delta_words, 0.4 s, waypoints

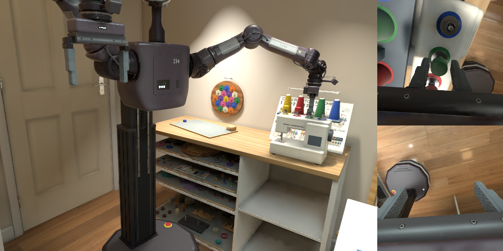R -199 50 592, 0 100 0, -71 0 -71, 110. L 622 233 1280, 0 100 0, -43 0 -90, 34. Base. Camera 1251, 1 25 97, 100 -3 0

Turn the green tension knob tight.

R right 0 L left 1 ccw 49 B500500500
